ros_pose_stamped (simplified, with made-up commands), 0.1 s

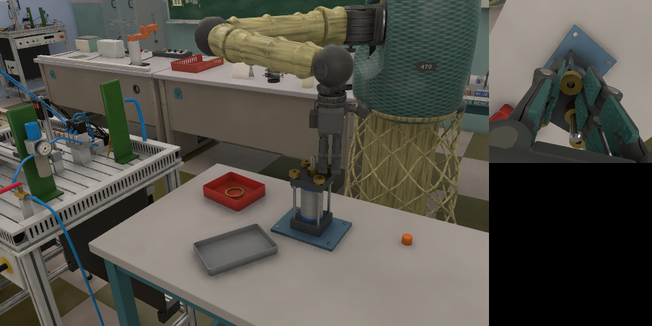R 696 -286 179, -1 1 -100, 100 -1 -1, 25. Base. Camera 1600 -280 607, -88 -21 -43, -21 98 -5
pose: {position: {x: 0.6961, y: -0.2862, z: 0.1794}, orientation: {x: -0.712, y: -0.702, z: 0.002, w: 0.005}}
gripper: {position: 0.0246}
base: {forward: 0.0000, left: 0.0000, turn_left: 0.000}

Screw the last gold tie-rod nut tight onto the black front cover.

pose: {position: {x: 0.6963, y: -0.2833, z: 0.1790}, orientation: {x: -0.774, y: -0.633, z: 0.000, w: 0.003}}
gripper: {position: 0.0094}
base: {forward: 0.0001, left: 0.0000, turn_left: 0.001}
